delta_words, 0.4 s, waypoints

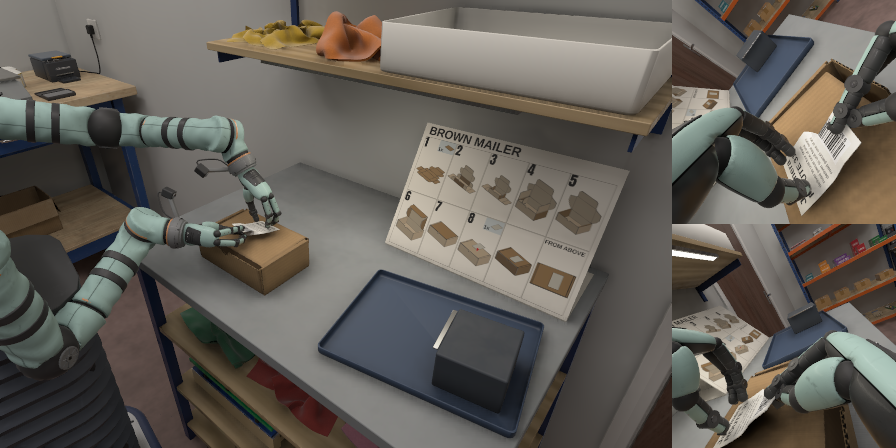R -209 520 821, 79 24 56, 59 -9 -80, 0, tips 9 41 102, 17 35 103, 1 44 105. L -169 521 867, 3 100 2, -81 1 59, 26, tips 13 -20 105, 18 -59 106, 4 -59 105. Base. Camera 1415, 0 52 85, 100 1 0

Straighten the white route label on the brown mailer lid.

R away 1 open 1t507512495i499498499m503489494 L down 16 tipaway 0 open 1t500500500i500500500m500500500 B500501500
